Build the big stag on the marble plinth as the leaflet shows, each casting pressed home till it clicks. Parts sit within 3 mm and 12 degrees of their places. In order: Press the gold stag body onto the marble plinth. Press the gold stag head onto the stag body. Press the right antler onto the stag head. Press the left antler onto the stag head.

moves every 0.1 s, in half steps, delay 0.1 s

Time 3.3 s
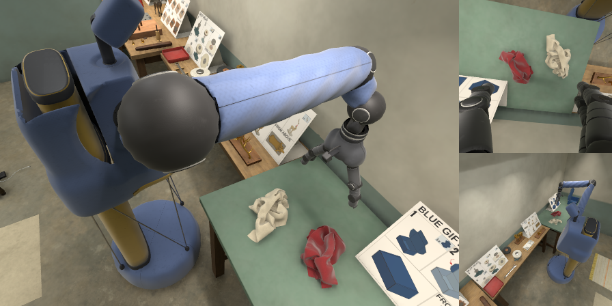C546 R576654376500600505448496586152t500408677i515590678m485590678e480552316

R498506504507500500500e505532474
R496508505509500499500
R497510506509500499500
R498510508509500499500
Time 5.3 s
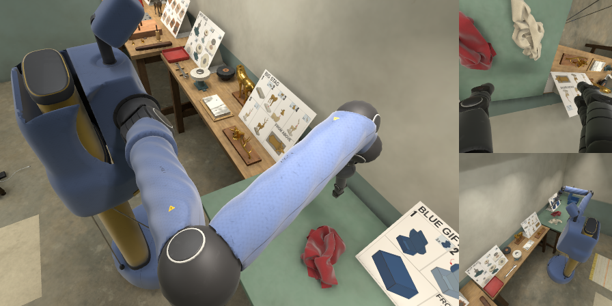C546 R577667396495587549446456572152t500408677i515590678m485590678e489600290

R499504554519494501500e525566492
R498502557519492501500e530568496
R497502559517492502500e536566502
R498502561517492502500e536562507
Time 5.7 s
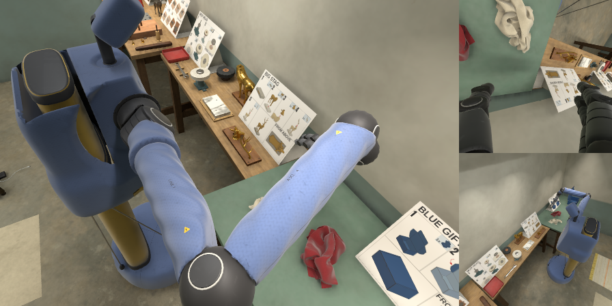C546 R577669407492580560443447563152t500408677i515590678m485590678e496614289

R496500565517490502500e538560510
R495498568517490502500e540560514
R493498571515490503500e545560518
R492494574515488503500e547554521
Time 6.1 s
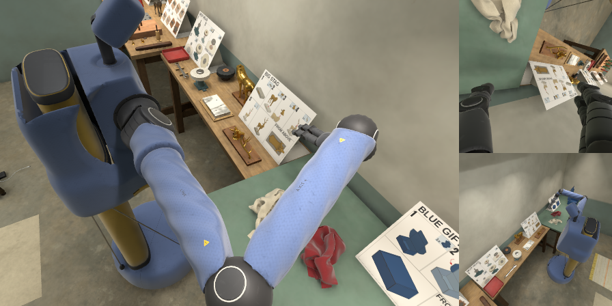C546 R577669421486572568440439552152t500408677i515590678m485590678e505628291

R490492575515486503500e549550525
R488490579515486503500
R486486582515486503500e545546534
R484484583514486501500e551538535
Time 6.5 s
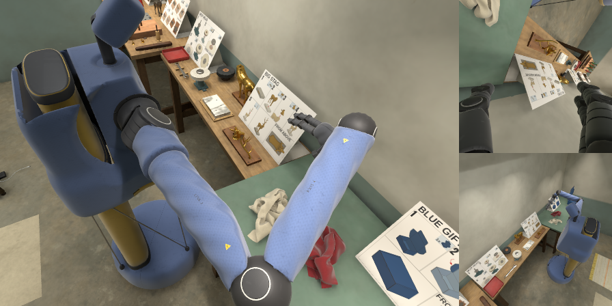C546 R575668437478564574437433539152t500408677i515590678m485590678e517641298

R479478591516484500500e550536543
R475478596514482501500e560538551
R473476590513484502500e554530549
R471474589512484500500e554524552
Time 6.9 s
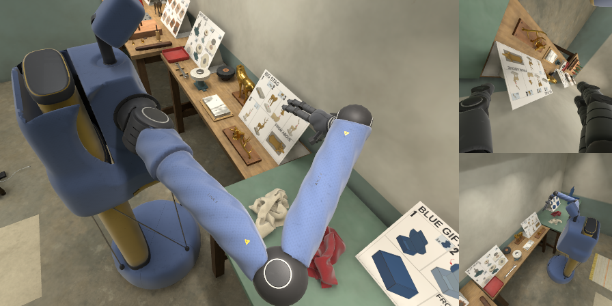C546 R572664455469556576433430525152t500408677i515590678m485590678e530650307

R468472588511482498500e554516557
R465470587511482498500e556514560
R463470588508482498500e554510566
R459472589508482498500e554502566
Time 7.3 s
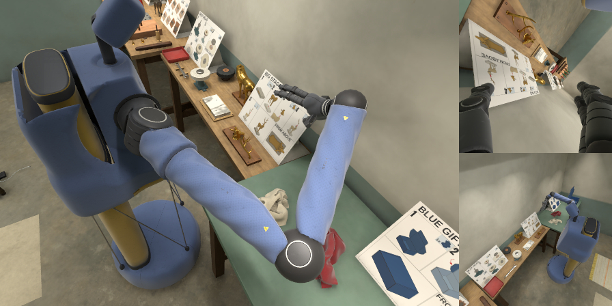C546 R566659474459551576431429511152t500408677i515590678m485590678e542654321

R456472588505482497500e553498571
R454472584504482495500e551490572
R453474583503482494500e544484572
R451476579503482494500e543478570
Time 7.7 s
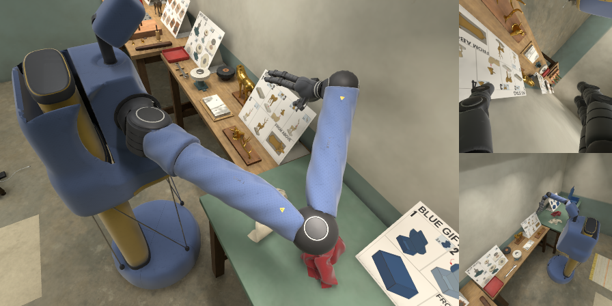C546 R557654492450550571429430499152t500408677i515590678m485590678e555653337

R450478578503482494500e539476570
R447478575500482493500e536468574
R446480573499482491500e537464576
R443482570498482489500e533460576
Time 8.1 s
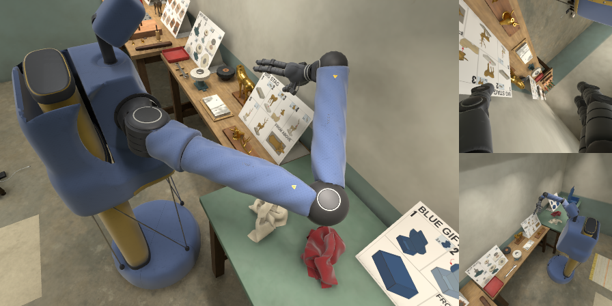C546 R547649509443551564426434488152t500408677i515590678m485590678e564647354

R444482567498484489500e529460573
R442482564498484489500e522452573
R441484562497484488500e519444572
R441488558496484489500e514442573
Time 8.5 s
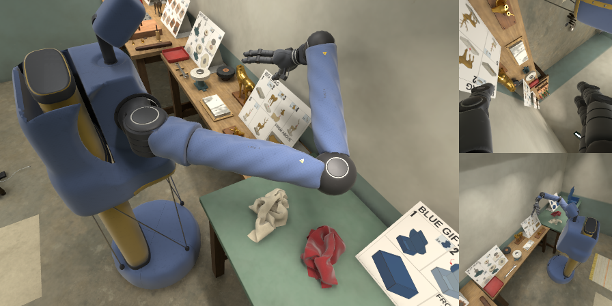C546 R535646523439556556424439479152t500408677i515590678m485590678e571637371

R442488555496486489500e510440568
R442490552495486487500e508440569
R443492549495486484500e504438570
R444496547494486485500e500436567
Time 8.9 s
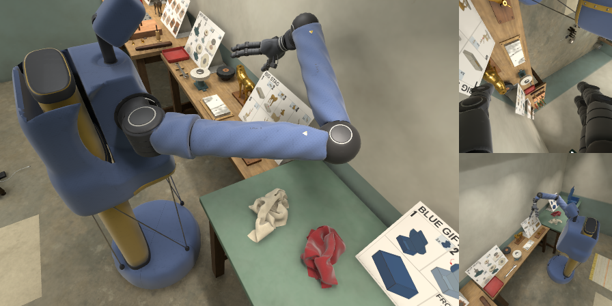C546 R523645535439564547421445472152t500408677i515590678m485590678e573624387

R446496543494488485500e495434563
R449496539494488485500e492436562
R451500535494488485500e488434558
R453502534494490485500e482430557
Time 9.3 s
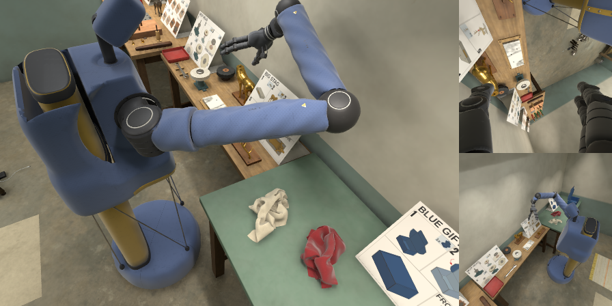C546 R513645544442572538419452466152t500408677i515590678m485590678e573610402

R455502531493490483500e479430556
R458504527493490483500e477432555
R461506525493492483500e475436552
R466506525493492483500e471436549
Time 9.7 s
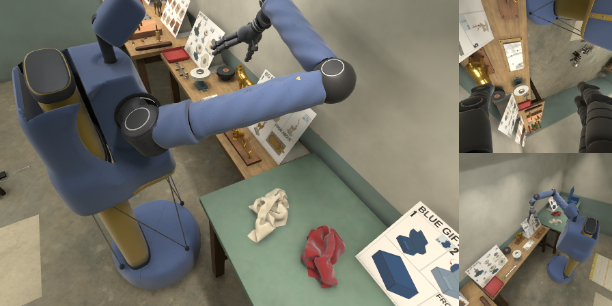C546 R504646550447580529417459462152t500408677i515590678m485590678e568595415

R468508521493492483500e469436546
R472508519493494483500e466438545
R473508518493494483500e465440543
R477508516493494483500e463442540
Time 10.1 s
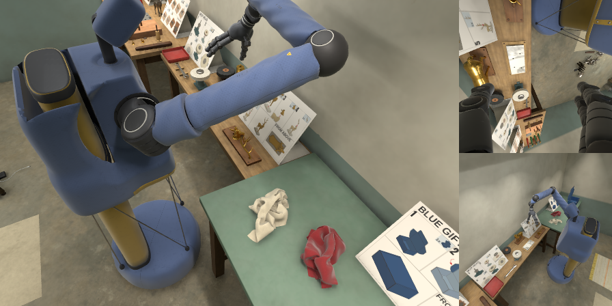C546 R498648554456587522415467459152t500408677i515590678m485590678e561581426

R480508514494494482500e462444538
R482508513494496482500e460446535
R484508512494496485500e460448535
R487508510494496485500e459452533
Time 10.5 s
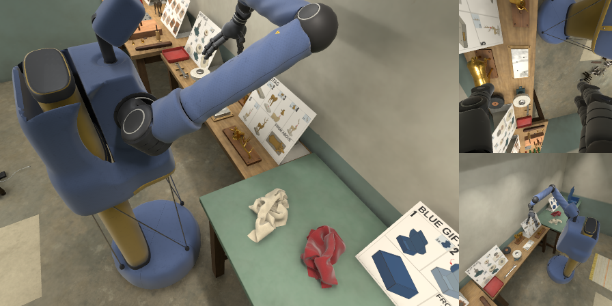C546 R494651557466592516413475457152t500408677i515590678m485590678e553568435

R491506508494496485500e460454530
R491506508494498485500e461458528
R492506507495498487500e461460528
R494506506495498487500e461462525
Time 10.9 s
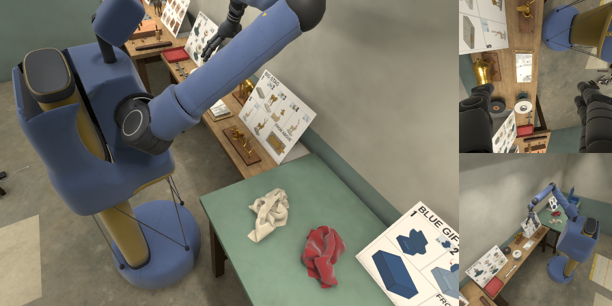C546 R493653559475596511412482456152t500408677i515590678m485590678e544558441

R496504505495498487500e461464525
R498504504495498487500
R499504503495498487500e464470521
R499502503496498489500
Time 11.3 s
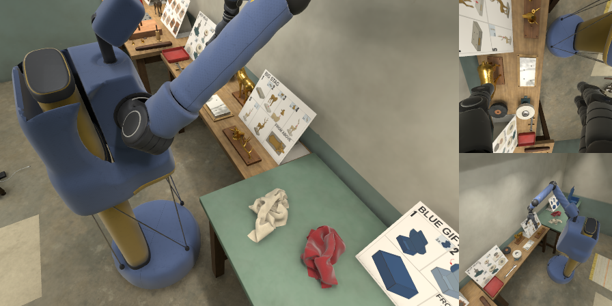C546 R493655560483598506411488455152t500408677i515590678m485590678e536551447

R499502503497498490500e468474516
R499500503497500490500
R501500502497500490500e470478515
R501500502497500490500
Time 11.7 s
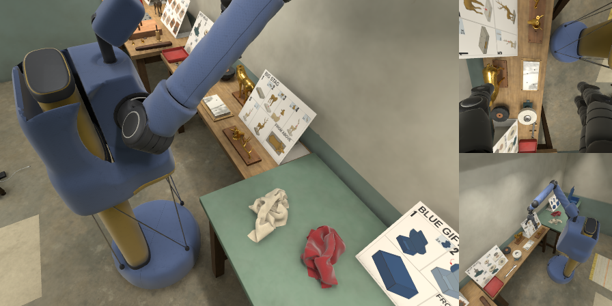C546 R493655560490599503411493455152t500408677i515590678m485590678e529545450

R501500502498500492500e477484511
R501500502499500494500e478486510
R501500502499500494500
R501498502499500494500
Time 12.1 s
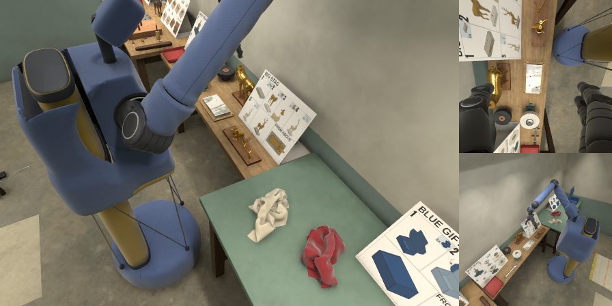C546 R495656560496600502411497455152t500408677i515590678m485590678e523541452

hold
R498498501498500497500
hold
R498498501e491494505
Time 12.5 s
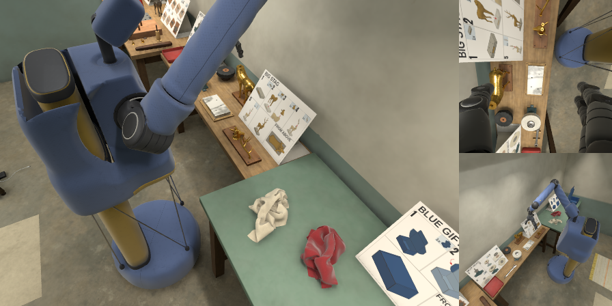C546 R495656560499600501411499455152t500408677i515590678m485590678e521539454

R498498501499500498500e492494502
hold
hold
hold
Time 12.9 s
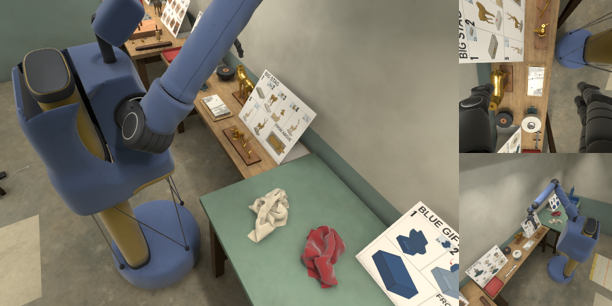C546 R495656560500600500411500455152t500408677i515590678m485590678e519538454

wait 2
R494498501
hold
R496496500
hold
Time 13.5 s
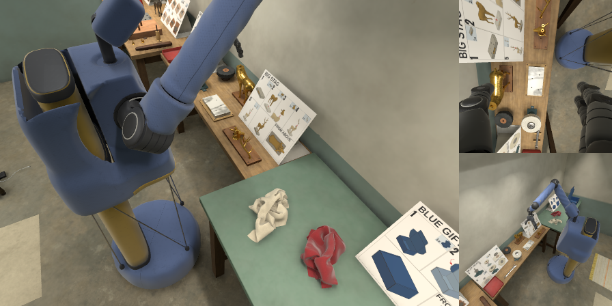C546 R495656560500600500411500455152t500408677i515590678m485590678e519538455

hold
R504506511t500503500i500497500m500497500
R514516524t500512500i500489500m500489500
R529532546i500488500m500488500
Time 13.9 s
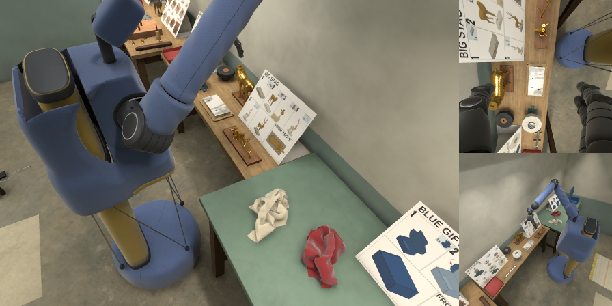C546 R496657562500600500411500455152t500410677i515588678m485588678e519538455

R541544562t500510499i500489499m500489499
R550552575t500508499i500490499m500490499e505540569
R555554579t500507500i500489500m500489500e501542573
R556556581t500506500i500488500m500488500e502548575
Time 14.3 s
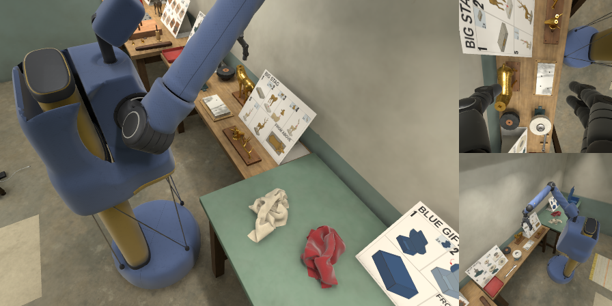C546 R506667575499600499411499455125t500425676i515572678m485572678e520545467

R554558582t500506500i500487500m500487500e501552578
R556558581t500507500i500488500m500488500
R555558579t500508500i500495500m500495500
R547560570t500509500i500495500m500495500
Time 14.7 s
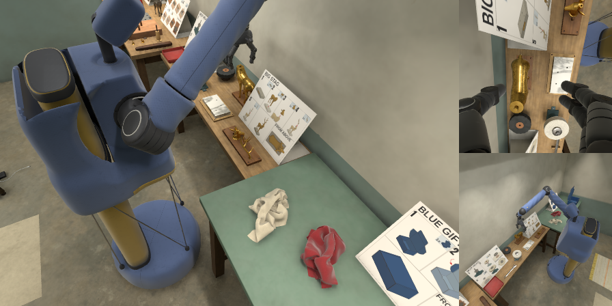C546 R518679592499600499411498455102t500433677i515557678m485557678e520555483

R538560557502500496500t500509500i500496500m500496500
R522550534t500509500
R507536512t500505500i500493500m500493500
R498516501t500499500i500499500m500499500
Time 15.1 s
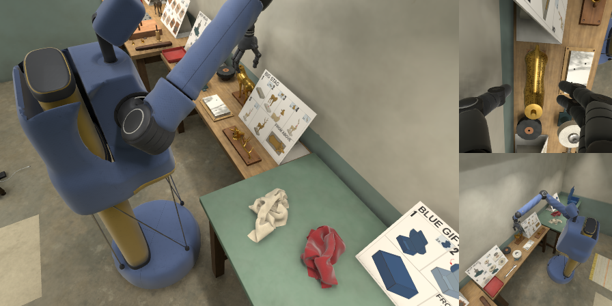C546 R526691602500600499411499455087t500444677i515553678m485553678e520566495

R497504499t500498500i500499500m500499500
Rt500502500i500502500m500502500
hold
hold
R497504499
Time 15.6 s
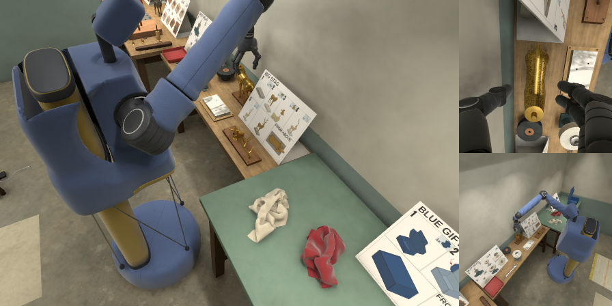C546 R526693602500600500411500455084t500445677i515552678m485552678e521568496

R499510498
R498522497
R498534497t500504500i500496500m500496500
R496542498t500505500i500495500m500495500e510524510
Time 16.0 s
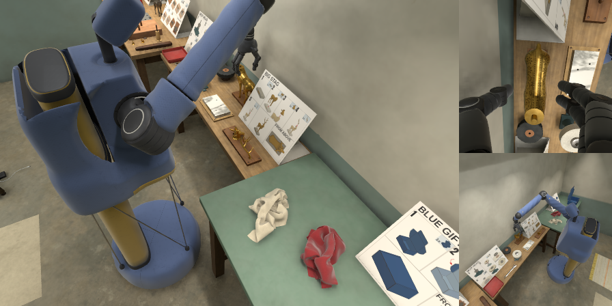C546 R526695602500600500411500455084t500446677i515552678m485552678e522569496

R497542499t500505500i500495500m500495500e509526511
R497540499e510526510
R497536499502498499500t500512498i500491499m500491499
R497526499t500504500i500497500m500497500
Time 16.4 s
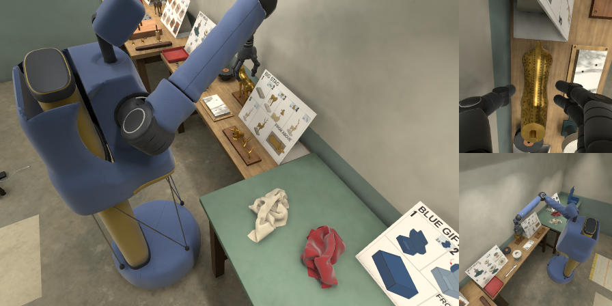C546 R526704602500600500411500455074t500451677i515547678m485547678e524574498

R497518499500500500500t500498500i500501500m500501500
hold
Rt500497500
Rt500505500i500496500m500496500
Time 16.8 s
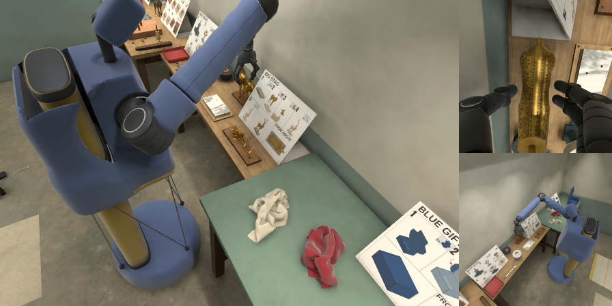C546 R526709602500600500411500454070t500453676i515545678m485545678e525576499

Rt500512500i500488500m500488500
Rt500512500
Rt500512500i500488500m500488500
Rt500502500i500499500m500498500
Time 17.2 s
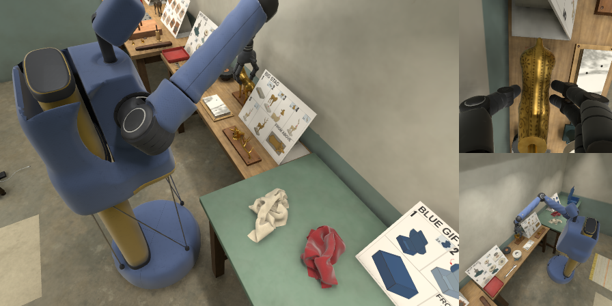C546 R526709602500600500411500454052t500462676i515537678m485537678e525576499

Rt500513496i500491497m500489497
Rt500525491i500482494m500480494
Rt500531488i500477493m500475492
hold
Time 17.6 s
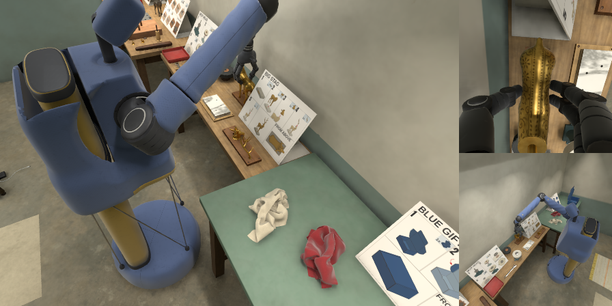C546 R526709602500600500411500454048t500465676i515534677m485536678e525576499

Rt500532488i500475493m500473492
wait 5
R500494500
hold
hold
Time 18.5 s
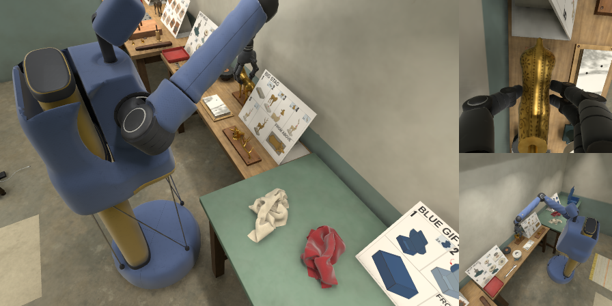C546 R526709602500600500411500454047t500466676i515534677m485536678e525576499

R497494499
R497492499
R497484499
R497472499
R497460499
R495450499502496499500
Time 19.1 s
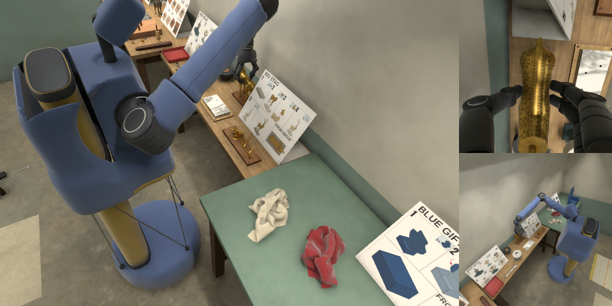C546 R526707602500600500411500454047t500466676i515534677m485536678e525575498

R488454495500484500500
R480464489500470500500
R467478482500448500500e475466493
R453486474500428500500e468460493
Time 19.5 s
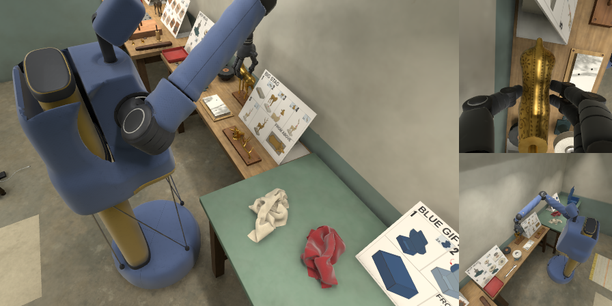C546 R524699601500600500417500445047t500466676i515534677m485536678e522569495

R443490470500416500500e464456493
R442490469500412500500e470460492
R444490468500412500500e488476488
R445492469500410500500
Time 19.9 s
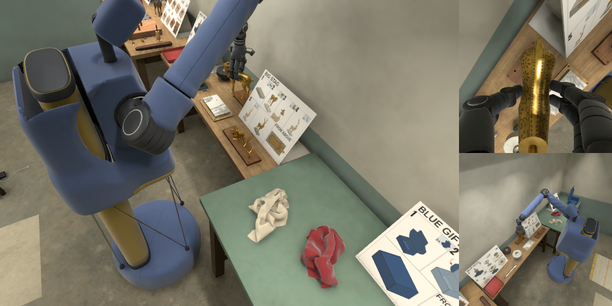C546 R513698595501600500461501408047t500466676i515534677m485536678e515559493

R448492470500410500500
R446490471500410500500e477474492
R449490472500410500500e490484490
R454492473498410501500
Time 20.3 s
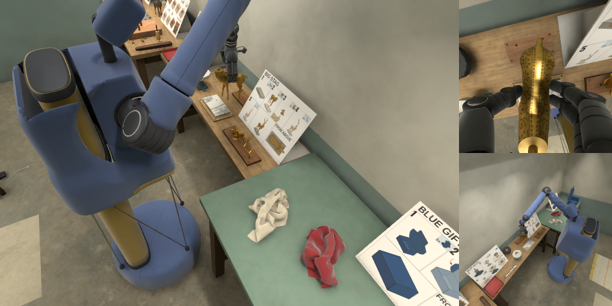C546 R502698589501600501527501404047t500466676i515534677m485536678e511553490

R458490476498410501500e476478495
R459490477500410500500e490486494
R465492479500410500500e485484495
R468490481499410498500
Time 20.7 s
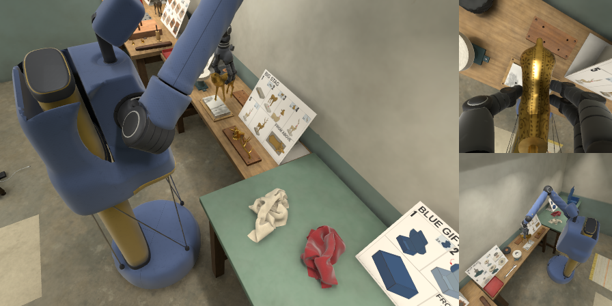C546 R493697583501600501581500441047t500466676i515534677m485536678e507548488

R471490482499410498500
R472490484500412500500
R478496485500416500500e495496496
R481500488499426498500e500502500
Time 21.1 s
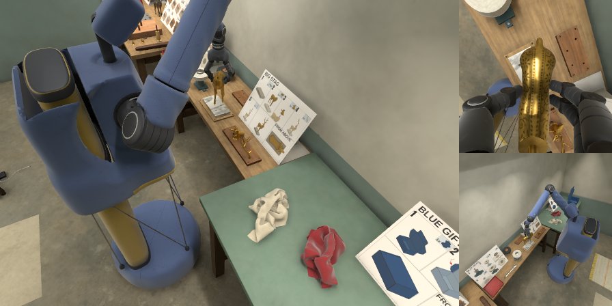C546 R487697580501600502600499504047t500466676i515534677m485536678e499542488

R487508489500448500500e495504507
R490510494500470500500
R494506497500486500500
hold
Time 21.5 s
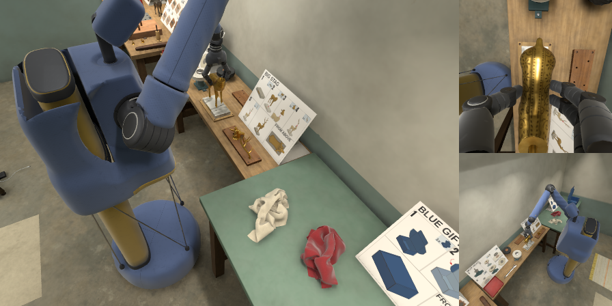C546 R485699578501600502590499543047t500466676i515534677m485536678e497542488

hold
hold
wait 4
R496498500
R495502503500498500500
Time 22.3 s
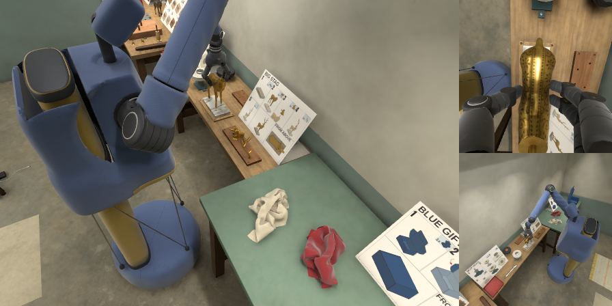C546 R484700578501600502589499545047t500466676i515534677m485536678e497542488

R496504505e510516513
R496504505497498499500e519522512
R497504502e524524509
R497504499e525520507
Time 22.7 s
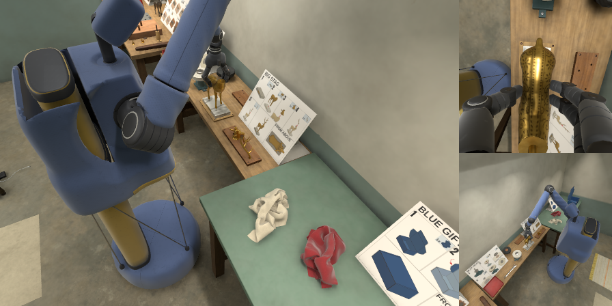C546 R484702578500600501589499546047t500466676i515534677m485536678e499545490

R497504499e516514504
R497502499e507510505
Re504506502
hold
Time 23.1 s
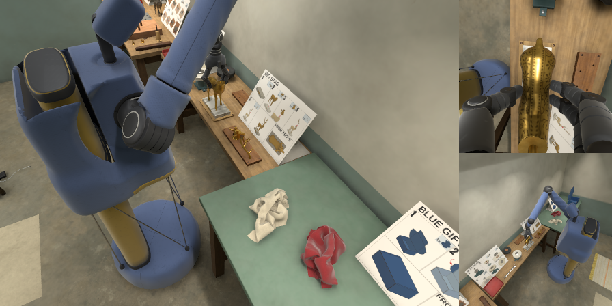C546 R484704578501600501589499546047t500466676i515534677m485536678e502548491

hold
R497496499
R497500499
R497504499
R497504499
